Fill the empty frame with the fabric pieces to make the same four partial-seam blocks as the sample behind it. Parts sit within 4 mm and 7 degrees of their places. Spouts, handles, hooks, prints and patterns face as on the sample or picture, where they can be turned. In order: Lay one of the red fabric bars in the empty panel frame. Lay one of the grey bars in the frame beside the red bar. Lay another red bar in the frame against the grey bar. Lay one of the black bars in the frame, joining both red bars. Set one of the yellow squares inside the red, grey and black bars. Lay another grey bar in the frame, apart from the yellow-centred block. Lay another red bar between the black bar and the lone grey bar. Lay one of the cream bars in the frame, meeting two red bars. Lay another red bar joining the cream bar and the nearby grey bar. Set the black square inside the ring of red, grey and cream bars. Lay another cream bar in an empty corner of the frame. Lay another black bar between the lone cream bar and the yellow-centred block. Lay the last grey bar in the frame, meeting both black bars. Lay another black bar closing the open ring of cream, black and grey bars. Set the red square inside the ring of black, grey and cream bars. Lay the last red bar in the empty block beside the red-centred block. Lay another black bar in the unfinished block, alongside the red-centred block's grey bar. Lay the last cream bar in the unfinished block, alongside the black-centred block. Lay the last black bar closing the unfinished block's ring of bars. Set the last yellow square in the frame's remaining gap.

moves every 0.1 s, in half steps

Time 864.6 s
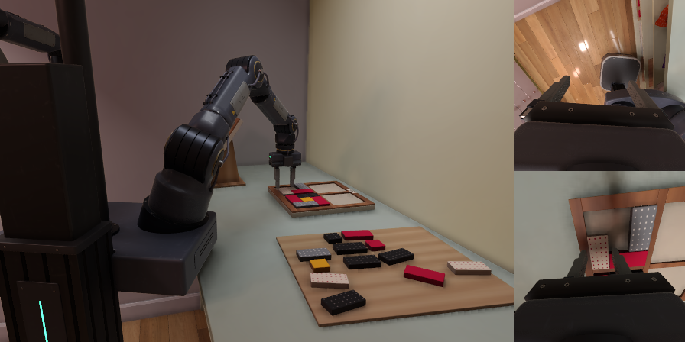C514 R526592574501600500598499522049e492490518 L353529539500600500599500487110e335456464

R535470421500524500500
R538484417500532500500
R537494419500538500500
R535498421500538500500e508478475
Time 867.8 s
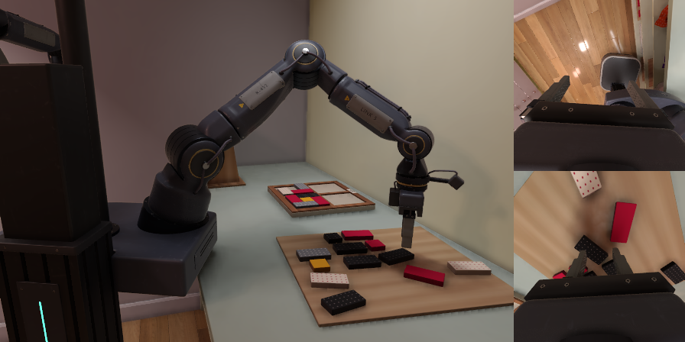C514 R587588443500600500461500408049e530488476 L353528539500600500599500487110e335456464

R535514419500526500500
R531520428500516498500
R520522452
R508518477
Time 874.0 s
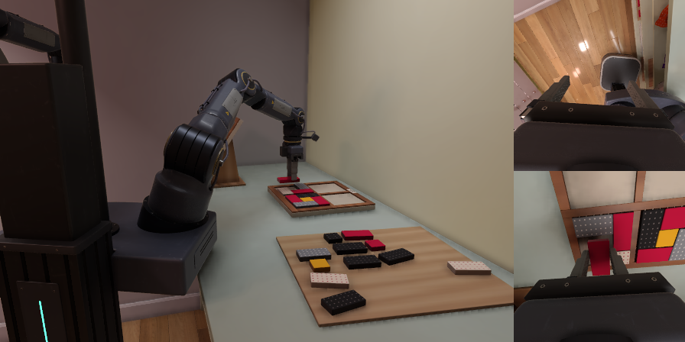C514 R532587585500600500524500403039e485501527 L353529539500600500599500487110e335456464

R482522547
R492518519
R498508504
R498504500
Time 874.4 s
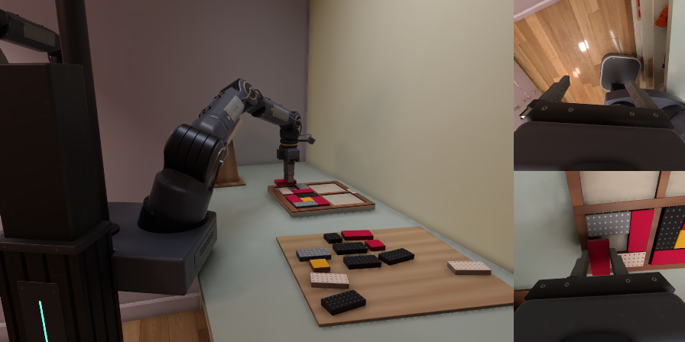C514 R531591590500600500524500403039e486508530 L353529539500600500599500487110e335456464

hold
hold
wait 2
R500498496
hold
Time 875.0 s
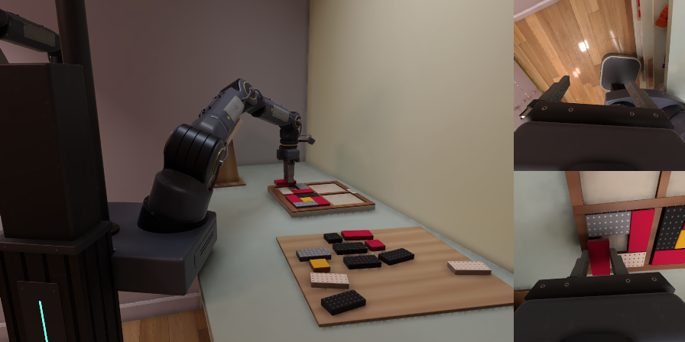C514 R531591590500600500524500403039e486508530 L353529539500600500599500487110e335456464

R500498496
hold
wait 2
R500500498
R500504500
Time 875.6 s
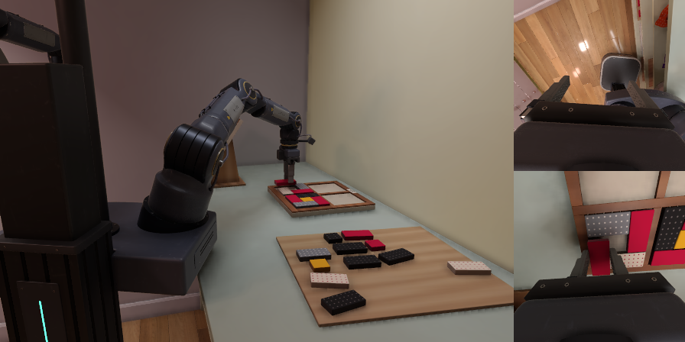C514 R531591590500600500524500403039e486508530 L353529539500600500599500487110e335456464

R500508500
R500510498
R500508498
R500508498
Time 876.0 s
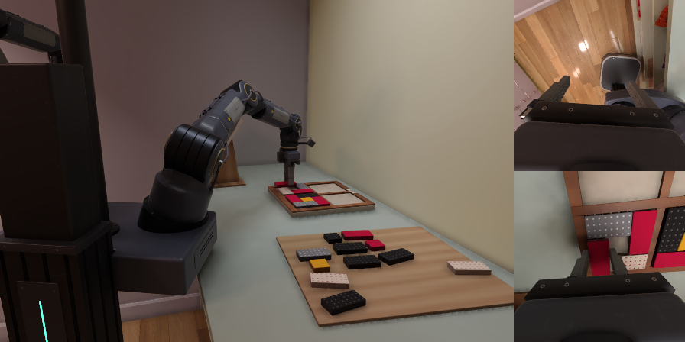C514 R531594590500600500524500403039e486509530 L353529539500600500599500487110e335456464

R500508498
R500508498
R498508498
R498508498
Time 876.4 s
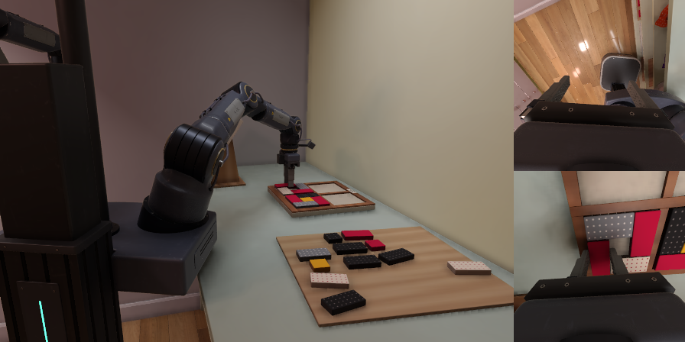C514 R531596590500600500524500403039e486511531 L353529539500600500599500487110e335456464

R498506498
R500502498
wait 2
R500498498500500500510
R500498498500500500505
hold
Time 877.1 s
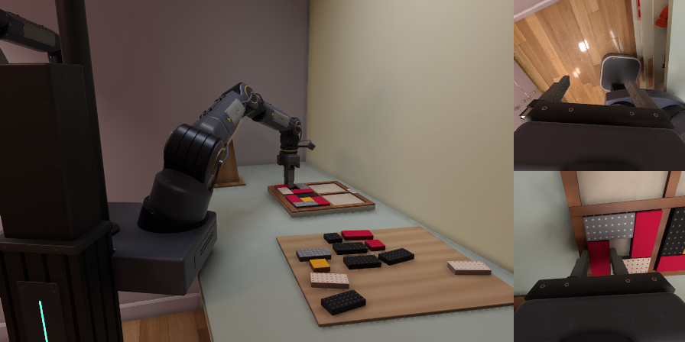C514 R531596590500600500524500403039e487511531 L353529539500600500599500487110e335456464

hold
hold
hold
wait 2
R500484496
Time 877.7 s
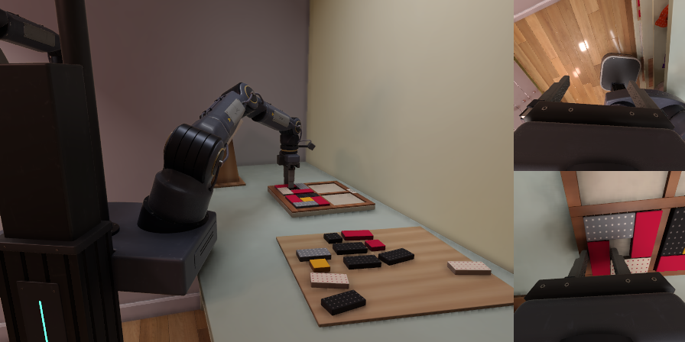C514 R531596590500600500524500403044e487511531 L353529539500600500599500487110e335456464

R501468488500500500505
R506460460
R512462431
R516470407500502500500e483424468
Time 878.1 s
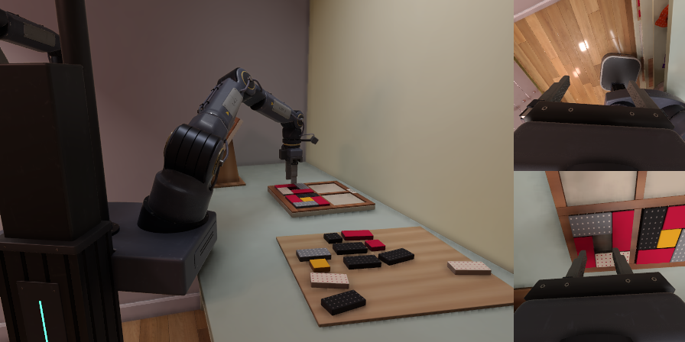C514 R533588580500600500524500403049e485500527 L353529539500600500599500487110e335456464

R517484397e489434467
R520494389e497438462
R520498389
R520498389
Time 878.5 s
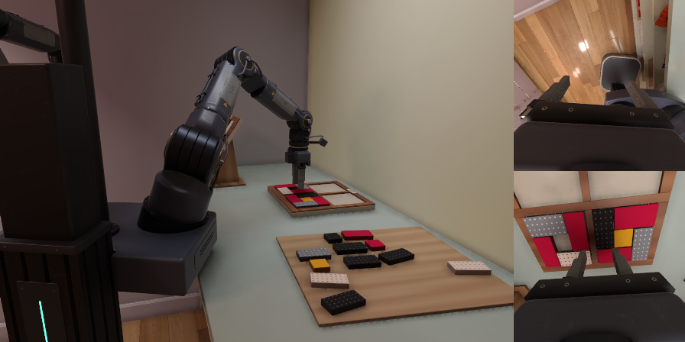C514 R537587557500600500523500403049e484486519 L353529539500600500599500487110e335456464

R520498391500502500500
R520498393
R520498391
R518498393498502500500
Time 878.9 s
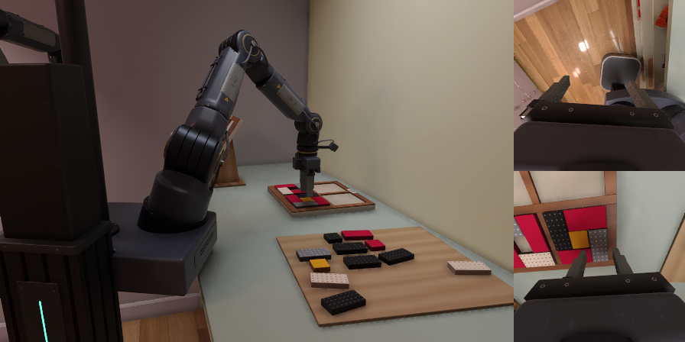C514 R541587537500600501523501403049e489477509 L353529539500600500599500487110e335456464

R518498393e520474462
R520500393
R520500393
R520498393500502500500
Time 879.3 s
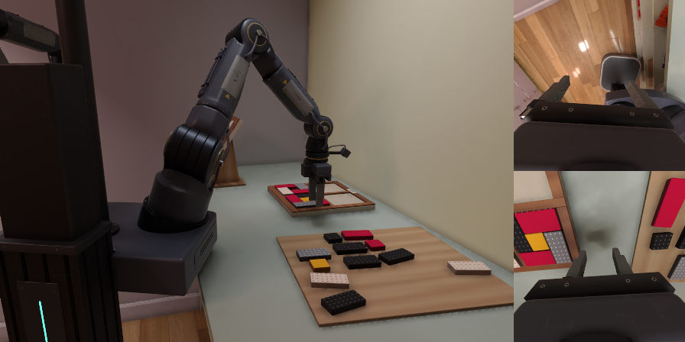C514 R545587511500600500522500402049e494471499 L353529539500600500599500487110e335456464

R518498391
R518500389
R520504395
R519510401
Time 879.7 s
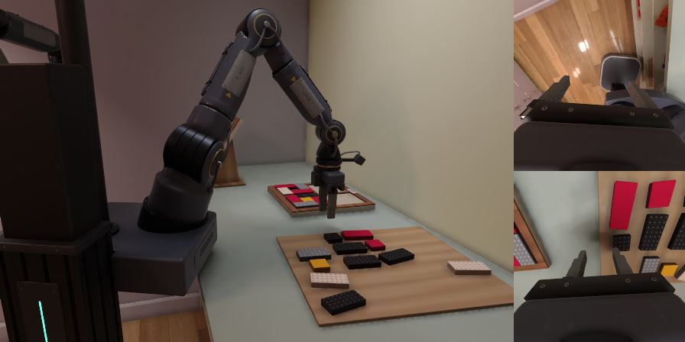C514 R549588489500600500521500402049e501467487 L353529539500600500599500487110e335456464

R514518415498502500500
R509520443
R503520470
R501512488
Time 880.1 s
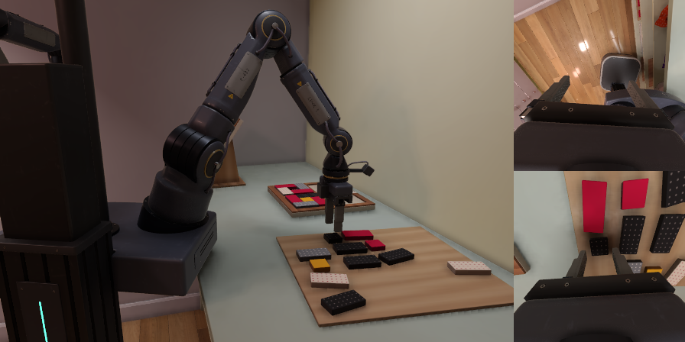C514 R551593478500600500520500402049e507469483 L353528539500600500599500487110e335456464

hold
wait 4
R500500500
R500500502
hold
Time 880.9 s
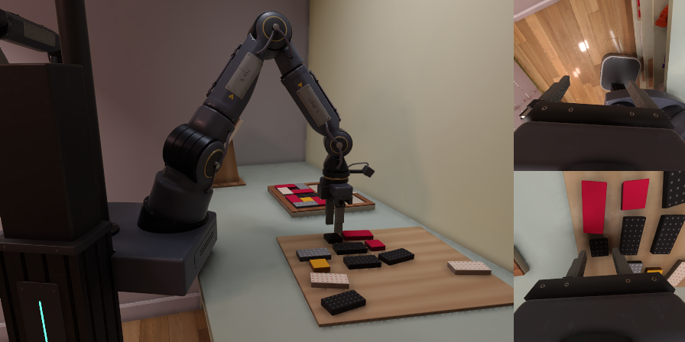C514 R551593479500600500520500402049e508469483 L353528539500600500599500487110e335456464

hold
R498498498
R498500498
R498510498
R496520498
R498522498500498500500
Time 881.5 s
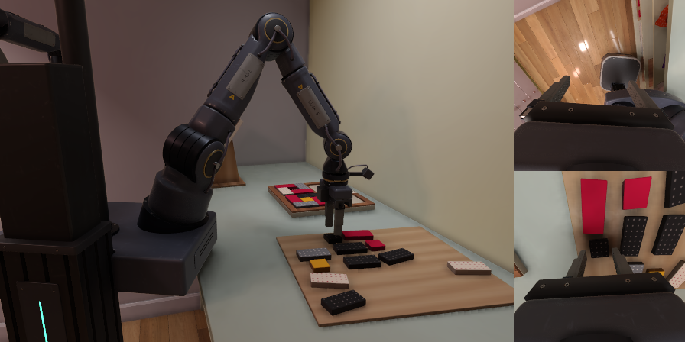C514 R551595478500600500520500402049e509471484 L353529539500600500599500487110e335456464

R498520498
R500514498
R500508498502500500485
R500504500e501504506
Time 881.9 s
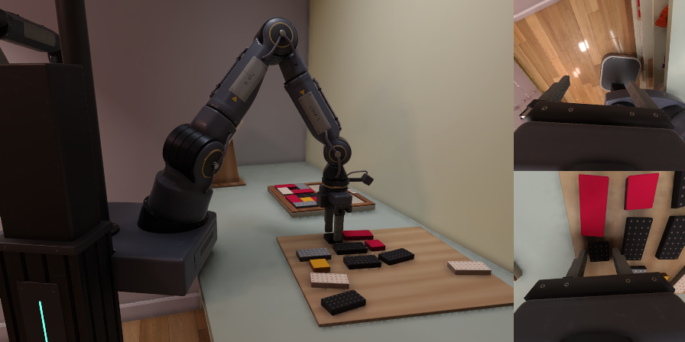C514 R551599478500600500521500402049e511473485 L353529539500600500599500487110e335456464

hold
R498500498
hold
R498500498500500500493
hold
R498500498500500500504
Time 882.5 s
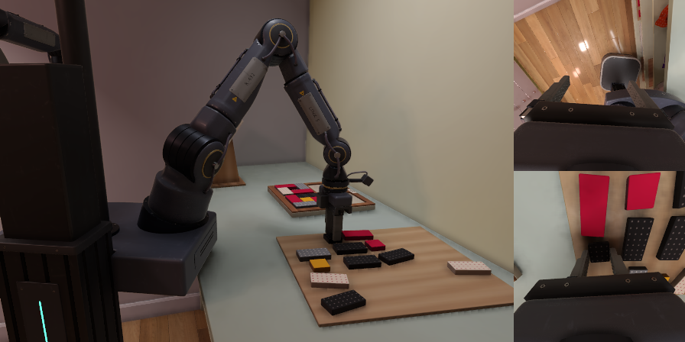C514 R551599478500600500521500402039e511473486 L353529539500600500599500487110e335456464

hold
hold
R498482498
R498464504
R496444526
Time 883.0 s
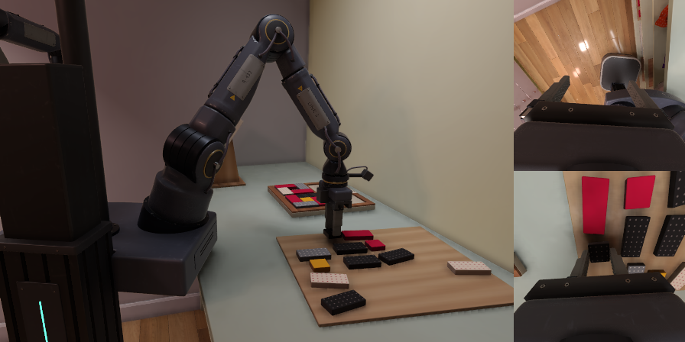C514 R551595479500600500521500402039e509471485 L353528539500600500599500487110e335456464

R491434553
R485448581
R483472599
R482488609
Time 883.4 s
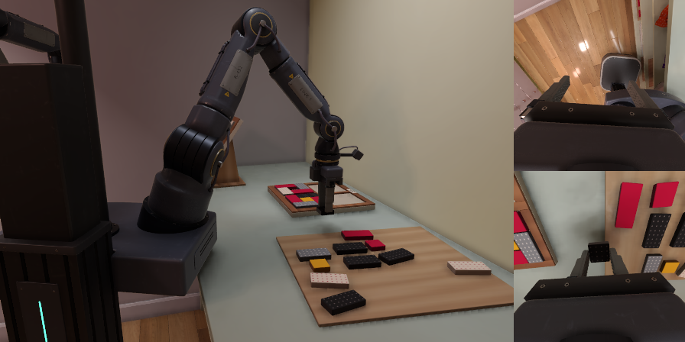C514 R548585498500600500521500402039e498467488 L353529539500600500599500487110e335456464

R482496611500498500500
R480500609
R480500611e468526559
R482498611
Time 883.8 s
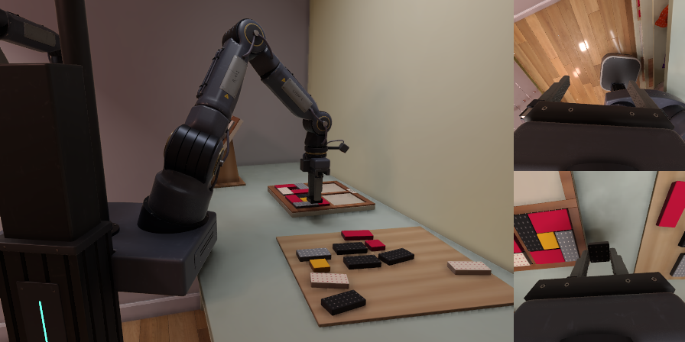C514 R544585522500600499522499402039e492471500 L353529539500600500599500487110e335456464

R482498611502498500500
R482500609
R480500611
R480498607
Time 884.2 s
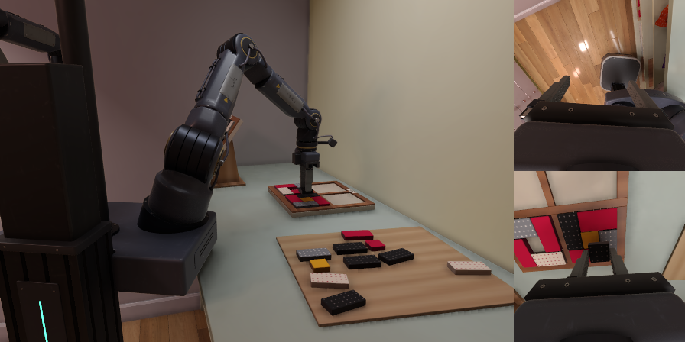C514 R541585543500600500523500403039e487478511 L353529539500600500599500487110e335456464

R480498611500498500500
R482502611
R482506607e492562547
R485512599e496566544
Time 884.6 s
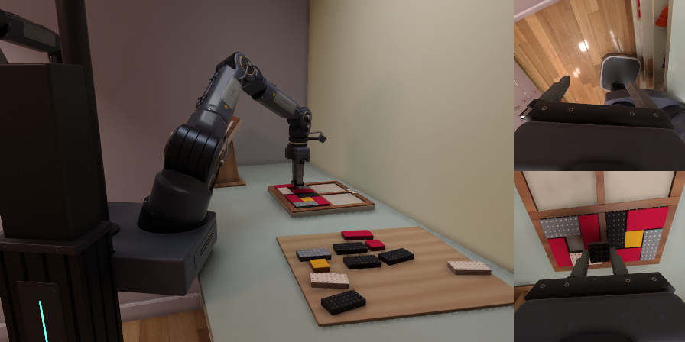C514 R536586570500600499524499403039e485490521 L353529539500600500599500487110e335456464

R486518587e503566538
R491522555502498500500
R496522526
R499514508
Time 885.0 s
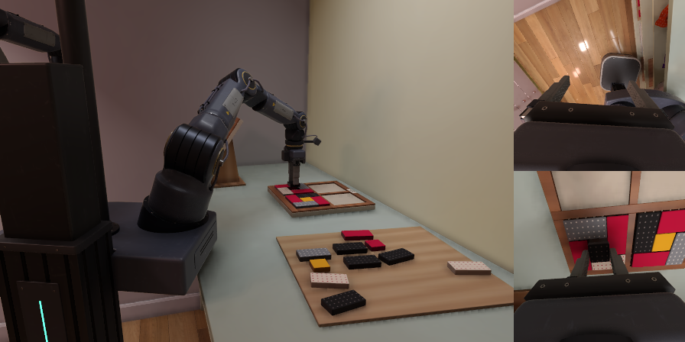C514 R534590580500600499524499403039e486501527 L353529539500600500599500487110e335456464

R500504502
hold
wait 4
R500498496
hold
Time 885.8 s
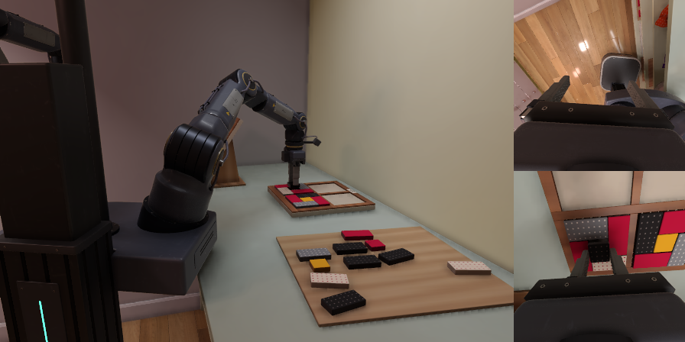C514 R534591580500600500524500403039e486501527 L353529539500600500599500487110e335456464

hold
hold
R500500500
R500504500
R500508500500502500500
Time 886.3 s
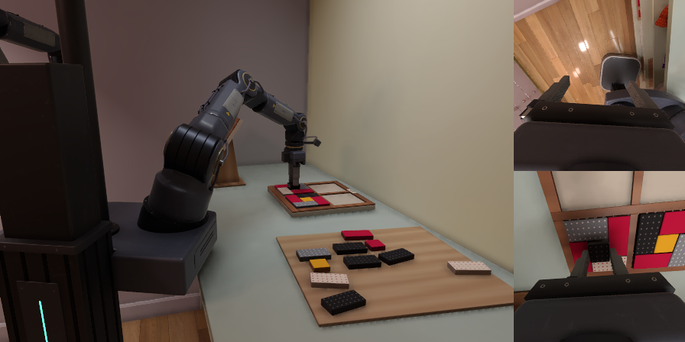C514 R534592581500600500524500403039e486502528 L353529539500600500599500487110e335456464

R500510500
R500510498
R498510498
R498510498
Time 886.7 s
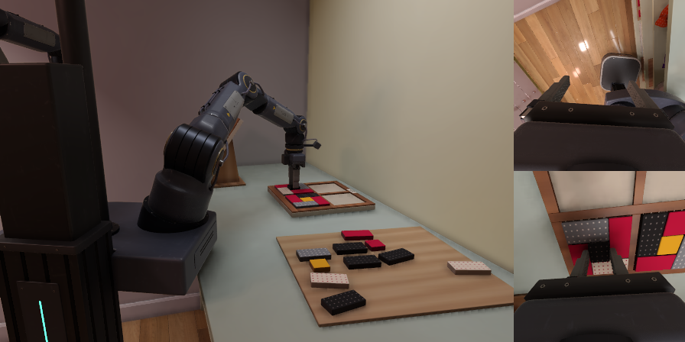C514 R534594581500600500524500403039e486503528 L353529539500600500599500487110e335456464

R500510498
R500506498
hold
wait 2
R500498498500500500510
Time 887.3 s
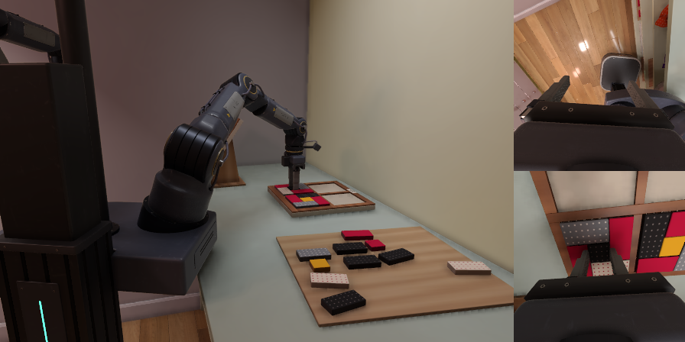C514 R535595581500600500524500403039e486504528 L353529539500600500599500487110e335456464

R500498498500500500505
hold
hold
hold
hold
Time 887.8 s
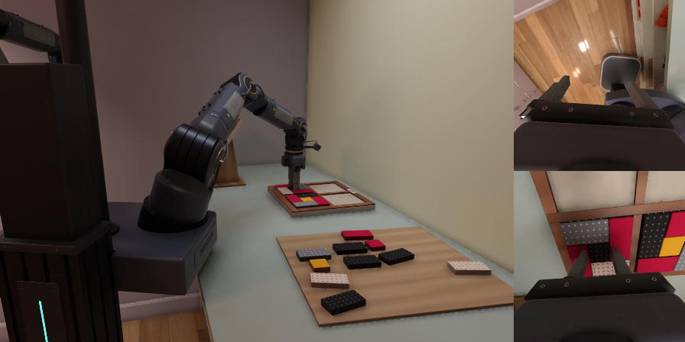C514 R535595581500600499524499403044e486504528 L353529539500600500599500487110e335456464

hold
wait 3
R500484496
R505470488502500500505
R519462464
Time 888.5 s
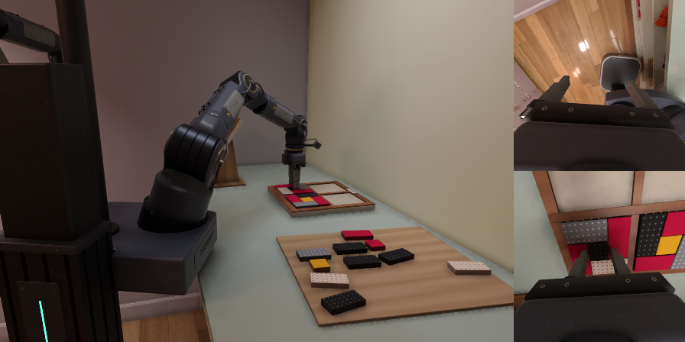C514 R535592580500600500524500403044e486502527 L353529539500600500599500487110e335456464

R536466433500502500500
R550478412500504500500
R555488405500504500500
R557494401500506500500e525470470
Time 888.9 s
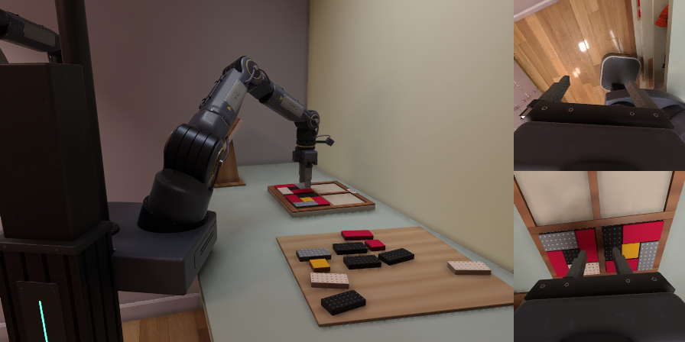C514 R545588563500600500521500402049e491492520 L353529539500600500599500487110e335456464

R553498402498506500500
R555498401498506498500
R555498401500506498500
R557498399500506500500
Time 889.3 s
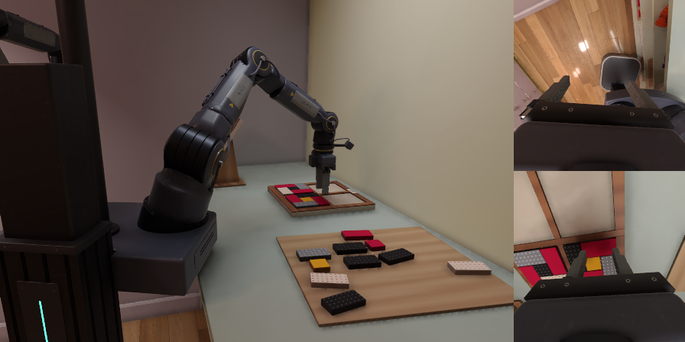C514 R557587542501600500517500401049e497486514 L353529539500600500599500487110e335456464

R555498401500506500500
R553498404500504500500
R553498402500504500500
R555498403500506500500
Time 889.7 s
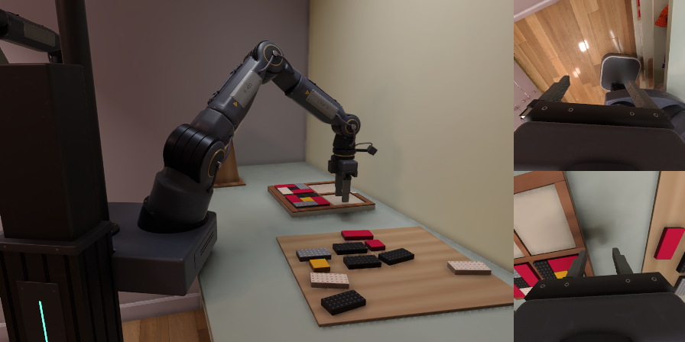C514 R567587524500600500514500401049e506484505 L353528539500600500599500487110e335456464

R557498399498508500500
R555498403498506500500e541510472
R553498404500504500500e539512469
R553498402500506500500
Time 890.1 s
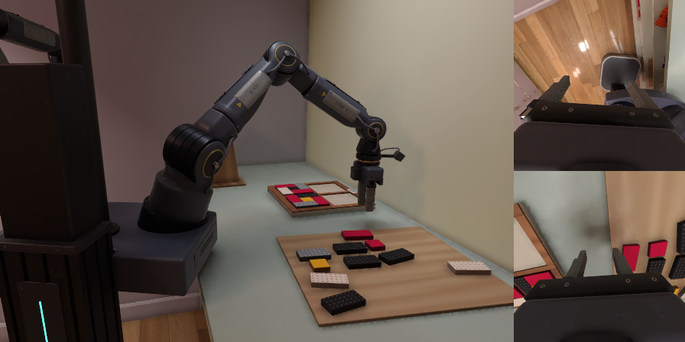C514 R581587500500600500509500400049e516485498 L353529539500600500599500487110e335456464

R555498403500506498500
R553498402500506498500
R553498402500506500500
R553498402500506500500
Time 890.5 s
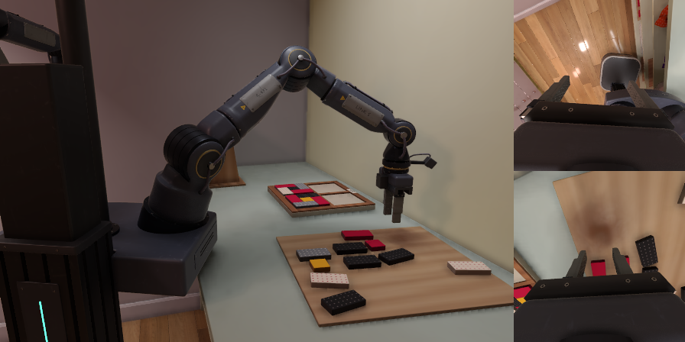C514 R593587479500600500504500400049e526490489 L353528539500600500599500487110e335456464

R553498402500504500500
R555498401500506500500
R555500403500506498500
R553502400500506498500
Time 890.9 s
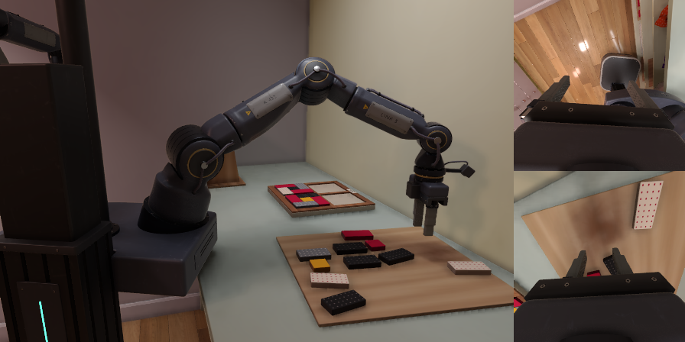C514 R605587459500600500500500400049e536498478 L353528539500600500599500487110e335456464

R553504402
R548512410500504500500
R539520425
R524522454
